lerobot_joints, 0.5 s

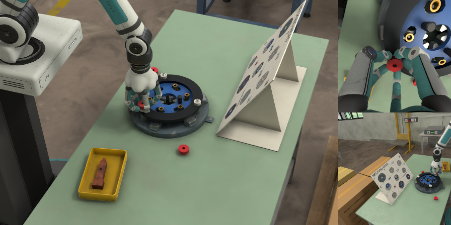R joints -8 21 132 1 27 31, 434 57 887, 0 0 -100, 92 -39 -1, 31, tips 0 -23 145, 18 -13 146, 20 12 145, -9 23 146, -24 -1 145. Torso joints 698. Base. Camera 964 -1195 2108, -24 69 -68, 95 31 -2
{"j1.pos": -8.3, "j2.pos": 20.7, "j3.pos": 132.5, "j4.pos": 0.6, "j5.pos": 27.0, "j6.pos": 30.9, "grip.pos": 20, "thumb_x.pos": 0.0, "thumb_y.pos": -23.1, "thumb_z.pos": 145.4, "index_x.pos": 18.5, "index_y.pos": -13.0, "index_z.pos": 145.5, "middle_x.pos": 19.8, "middle_y.pos": 12.3, "middle_z.pos": 145.2, "ring_x.pos": -8.7, "ring_y.pos": 23.0, "ring_z.pos": 145.9, "little_x.pos": -24.3, "little_y.pos": -1.4, "little_z.pos": 145.3, "t1.pos": 698.4, "forward.pos": 0.0, "left.pos": 0.0, "turn_left.pos": 0.0}

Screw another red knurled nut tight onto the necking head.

{"j1.pos": -6.3, "j2.pos": 16.6, "j3.pos": 129.2, "j4.pos": 0.1, "j5.pos": 34.2, "j6.pos": -1.5, "grip.pos": 29, "thumb_x.pos": 0.0, "thumb_y.pos": -29.7, "thumb_z.pos": 145.9, "index_x.pos": 28.6, "index_y.pos": -10.0, "index_z.pos": 146.5, "middle_x.pos": 18.4, "middle_y.pos": 24.9, "middle_z.pos": 146.2, "ring_x.pos": -17.5, "ring_y.pos": 25.7, "ring_z.pos": 145.9, "little_x.pos": -29.1, "little_y.pos": -8.2, "little_z.pos": 146.3, "t1.pos": 698.3, "forward.pos": -0.1, "left.pos": 0.1, "turn_left.pos": 0.0}
